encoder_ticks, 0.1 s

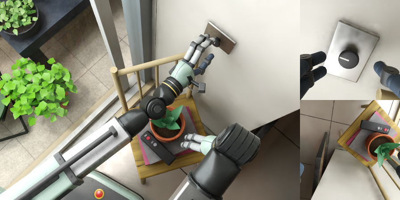R joints 9 110 96 0 -110 -99, 529 -246 913, 0 0 -100, 0 100 0, 126, tips 0 -75 146, 12 74 147, -12 74 147. L joints -23 85 143 58 10 -39, 802 -111 927, 97 -25 0, -8 -31 -95, 66, tips 0 42 146, 12 -41 146, -12 -41 147. Torso joints 470. Camera 404 -133 1657, 23 13 -96, 48 -88 0
2150,3302,96,2048,794,922,126,0,-75,146,12,74,147,-12,74,147,1786,3012,143,2713,2159,1603,66,0,42,146,12,-41,146,-12,-41,147,470

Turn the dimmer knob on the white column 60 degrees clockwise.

2150,3302,96,2048,794,922,126,0,-75,146,12,74,147,-12,74,147,1776,3006,92,2714,2170,1603,66,0,43,146,12,-41,146,-12,-41,147,470
